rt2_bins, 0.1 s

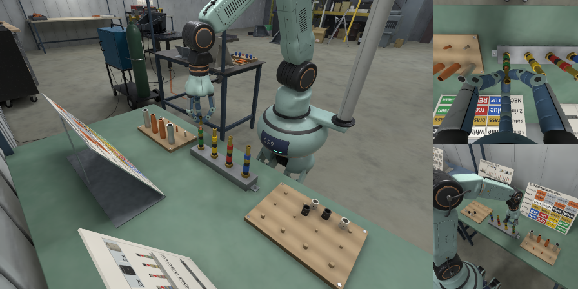R 403 -104 157, 1 -1 -100, 49 87 0, 7, tips 0 -10 146, 12 7 146, -10 6 146. Base. Camera 833 404 496, -59 -58 -56, -71 70 2

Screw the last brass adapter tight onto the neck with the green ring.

0 128 128 126 128 128 128 255 128 128 128 128 128 128 128 128 128 128 128 128
